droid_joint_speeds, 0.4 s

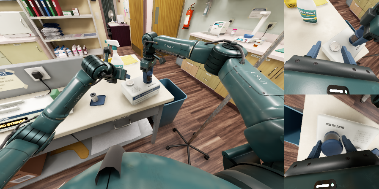R joints 97 25 -95 63 -84 91 172, 589 -176 114, 1 0 -100, -72 70 -1, 65. L joints 58 13 -48 103 -149 81 30, 568 -22 162, 68 -39 -62, -51 -86 -2, 66. Torso joints 363. Base. Camera 110 -20 436, 71 -17 -68, -24 -97 0

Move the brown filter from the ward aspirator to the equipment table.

[0.67, -0.27, -1.42, -0.01, 1.19, -0.65, 0.00, 0.41, 0.00, 0.00, 0.00, 0.00, 0.00, 0.00, 0.00, 0.40, 0.001, 0.000, 0.000, 0.000]
